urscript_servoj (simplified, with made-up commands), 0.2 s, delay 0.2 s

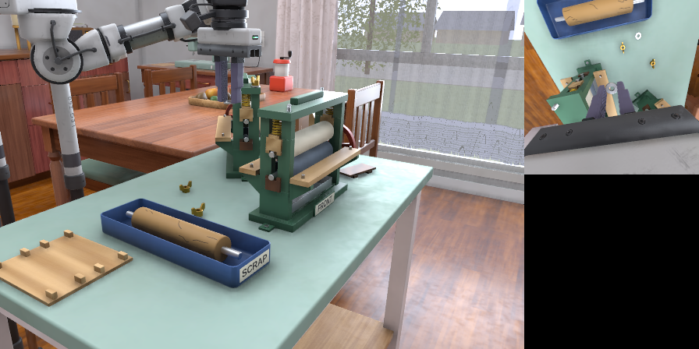R joints -42 105 75 104 -108 -101 41, 694 -103 1095, 0 0 -100, -96 29 0, 20. Torso joints 660. Base. Camera 965 -887 1229, -24 91 -33, 97 26 1
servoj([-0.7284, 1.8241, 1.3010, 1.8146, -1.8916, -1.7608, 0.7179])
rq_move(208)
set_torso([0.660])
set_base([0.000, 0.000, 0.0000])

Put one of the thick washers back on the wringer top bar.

servoj([-0.5268, 1.8792, 1.3588, 1.3978, -1.8452, -1.8208, 0.9309])
rq_move(254)
